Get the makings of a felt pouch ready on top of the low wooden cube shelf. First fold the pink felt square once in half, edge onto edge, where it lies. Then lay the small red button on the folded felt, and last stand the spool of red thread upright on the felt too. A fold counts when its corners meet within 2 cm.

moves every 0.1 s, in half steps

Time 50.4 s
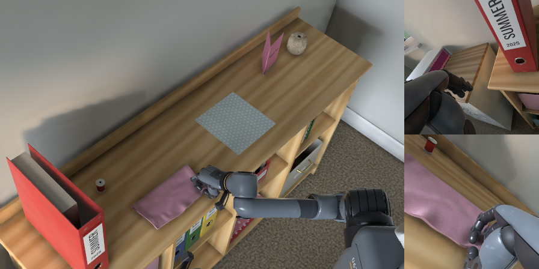C551 R539846478489599511431485571000t519538605i525556606m506544569r487540561e648827457 L497804362500600500600500504096t517513622i529394623m506393625r482393621e563756283

R499498502i500497500m500500497r500500497
R499494502t500504499i500496499m500500497
R499488502m500500497r500501498
R497482501t500504499i500496499
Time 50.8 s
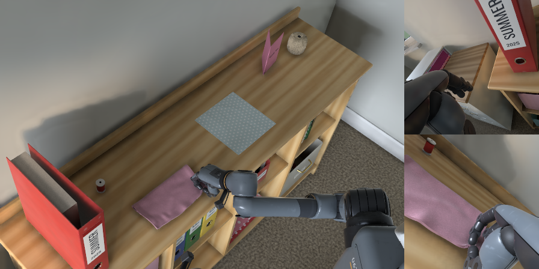C551 R539845478490599511431485571000t518539605i525555607m506544565r487540558e648827458 L497804362500600500600500504096t517513622i529394623m506393625r482393621e563756283

R497478501t500505499i500496499m500501498r500501499
R499480502i500495498r500501499
R499484502t500505498r500501499
Rt501506498i500495498r500501499
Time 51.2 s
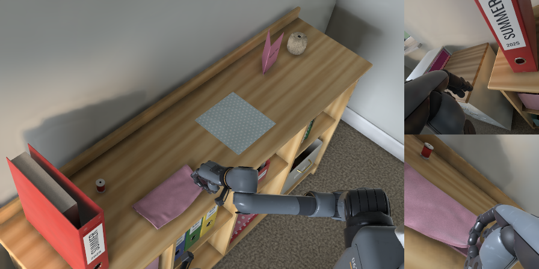C551 R538841479489599511431485571000t518540606i525554607m506545563r487542557e646827458 L497804362500600500600500504096t517513622i529394623m506393625r482393621e563756283

Rr500501499
Ri500494498
hold
Rt501506497
R502500504t501507496i500493496
R505502508
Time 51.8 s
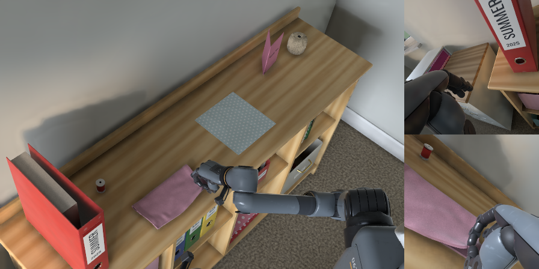C551 R538841479489599511431485571000t518540607i525554608m506545563r486543556e646827459 L497804362500600500600500504096t517513622i529394623m506393625r482393621e563756283

R506506513
R508508514
R507512511
R505516508
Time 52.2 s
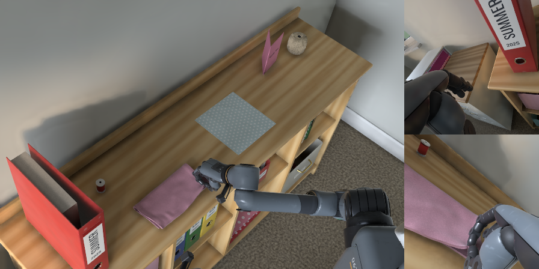C551 R540843481490599511431485571000t518540607i525554608m506545563r486543556e648826458 L497804362500600500600500504096t517513622i529394623m506393625r482393621e563756283

R501514503
R500510500t501507497
R500506500t500502498i500498498m500500503r500499503
Rt500494500i501506500m500500506r500499505
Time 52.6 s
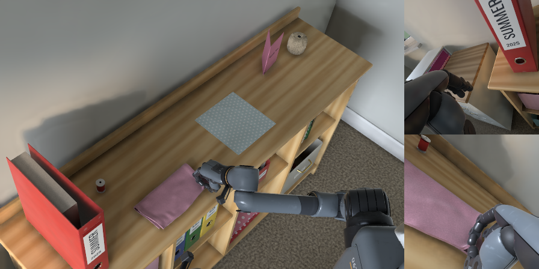C551 R540845482490599511431485571000t518540607i525554608m506545564r486542557e649827458 L497804362500600500600500504096t517513622i529394623m506393625r482393621e563756283

Rt499489501i501511501m500498509r500498509
Rt500488501i501511501m500499508r500498508
Rr500499505
Rt500497500m500501503r500500502
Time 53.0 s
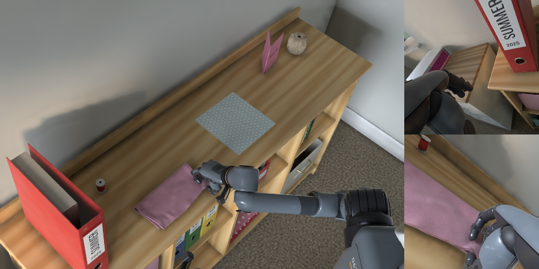C551 R540845482490599511431485571009t517528608i526565609m506543574r487540566e649827458 L497804362500600500600500504096t517513622i529394623m506393625r482393621e563756283

hold
R501498498t500497500i500503500
R501490498t500494500i501505500
R501480498t500495500
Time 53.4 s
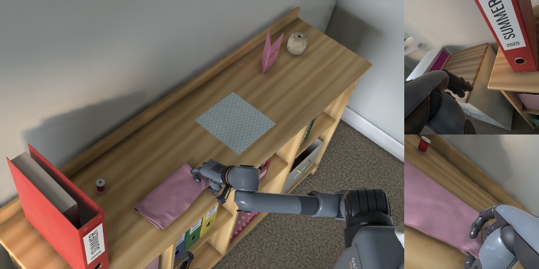C551 R540844482489599511431485571014t517525608i526568609m506544575r487540567e649827458 L497804362500600500600500504096t517513622i529394623m506393625r482393621e563756283

R499470497501494498500
R496464495499488497500
R489466495496480495500
R484474495494474494500e488480530
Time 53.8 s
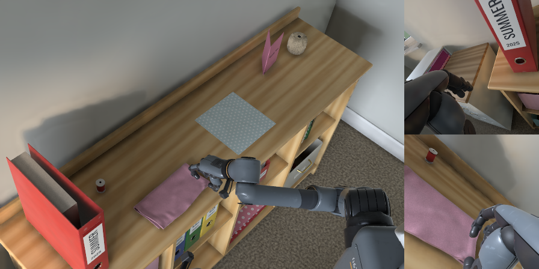C551 R538837481491599508423488563018t517522608i526570609m506544575r487540567e647825461 L497804362500600500600500504096t517513622i529394623m506393625r482393621e563756283

R482478496497468493500
R480480494497466493500
R480480494495466492500
R481478493495466492500
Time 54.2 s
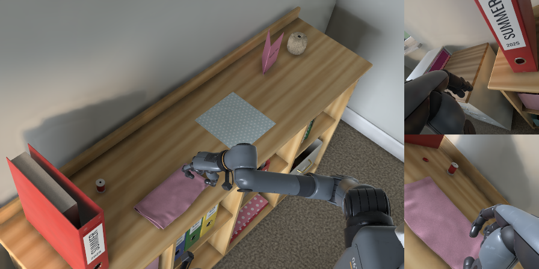C551 R535833479495600505411493545018t517522608i526570609m506544575r487540567e643820468 L497804362500600500600500504096t517513622i529394623m506393625r482393621e563756283

R481480493494468494500
R480480494494468494500
R484484495496474495500
R489488498498484496500
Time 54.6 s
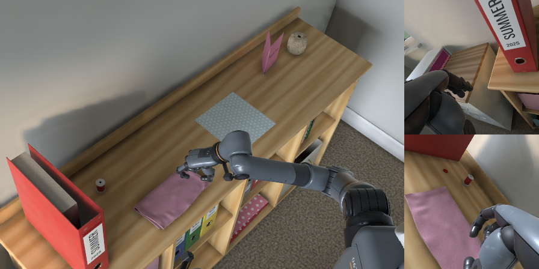C551 R531829478499600501403499522018t517522608i526570609m506544575r487540567e638816472 L497804362500600500600500504096t517513622i529394623m506393625r482393621e564756283

R495494497498492499500
hold
R500500500500500500500
hold
R498500499
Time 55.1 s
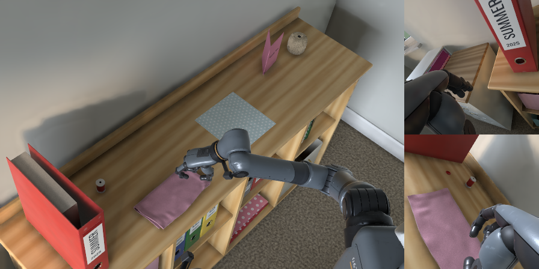C551 R530829478500600500402500520018t517522608i526570609m506544575r487540567e637816473 L497804362500600500600500504096t517513622i529394623m506393625r482393621e563756283

R485500493
R467500489
R440500479
R417502467
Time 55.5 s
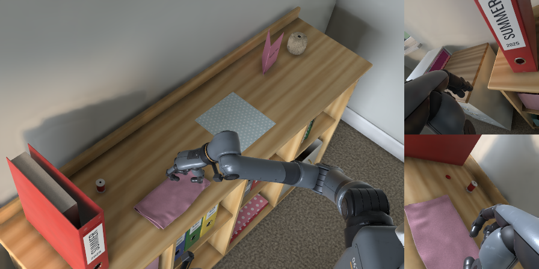C551 R521829474500600500402500520018t517522608i526570609m506544575r487540567e630815474 L497804362500600500600500504096t517513622i529394623m506393625r482393621e563756283

R401502462500502500500
R395500460
R396498459
R396500459
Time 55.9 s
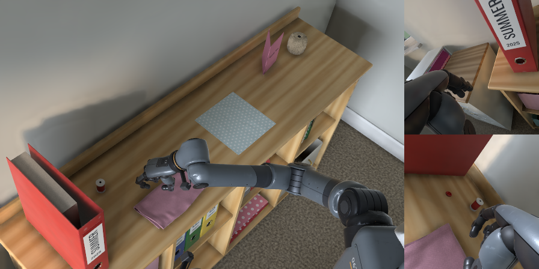C551 R499829466501600500402501521018t517522608i526570609m506544575r487540567e609813471 L497804362500600500600500504096t517513622i529394623m506393625r482393621e564756283

R396500459501502503500
R394500457
R396500459501502503500
R398502460
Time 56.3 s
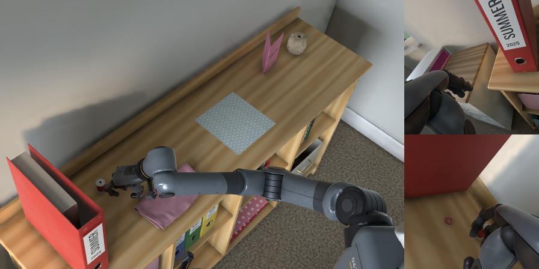C551 R476829458501600500403501523018t517522608i526570609m506544575r487540567e588808462 L497804362500600500600500504096t517513622i529394623m506393625r482393621e563756283

R406510462
R417516467502502501500
R439516476
R463514484
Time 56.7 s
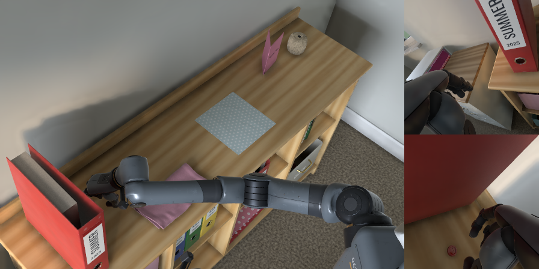C551 R460832452501600501403501523018t517522608i526570609m506544575r487540567e573800450 L497804362500600500600500504096t517513622i529394623m506393625r482393621e564756283

R485510493
R497504498
R500500500499500502500
hold
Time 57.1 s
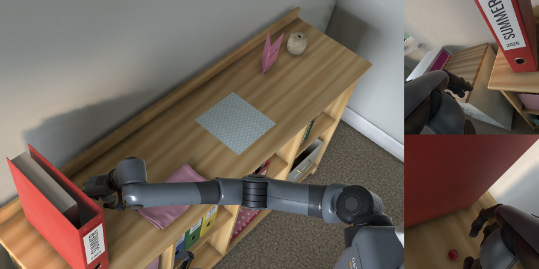C551 R459833451500600500403500523018t517522608i526570609m506544575r487540567e572799448 L497804362500600500600500504096t517513622i529394623m506393625r482393621e563756283

R501502498
R500510500
R498522499
R498536499
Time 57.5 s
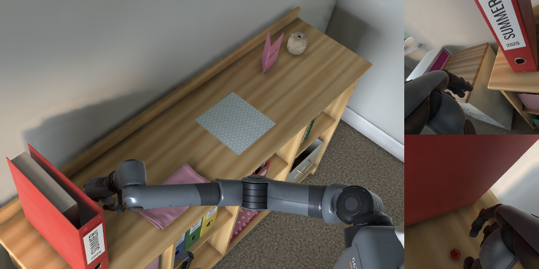C551 R459836451500600500403500523018t517522608i526570609m506544575r487540567e572800448 L497804362500600500600500504096t517513622i529394623m506393625r482393621e563756283

R498548499
R498550499
R500544500
R500532500
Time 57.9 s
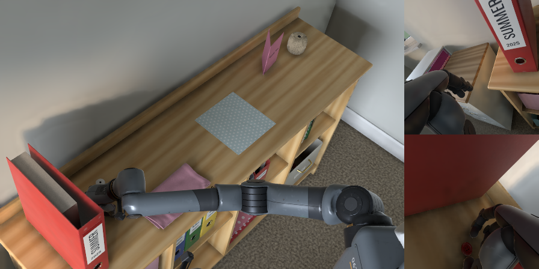C551 R459846451500600500403500523018t517522608i526570609m506544575r487540567e572802446 L497804362500600500600500504096t517513622i529394623m506393625r482393621e563756283

R500520500
R500512500
R502510501
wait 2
R500506500
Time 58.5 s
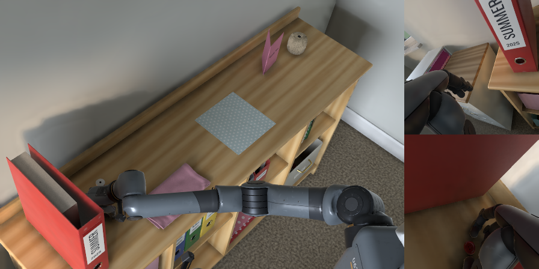C551 R458847451500600500403500523018t517522607i526570608m506544575r487540567e572802445 L497804362500600500600500504096t517513622i529394623m506393625r482393621e563756283

R500504500t500502500i500498501
Rt500505501i500496501
R502504501t500505500
Ri500495500
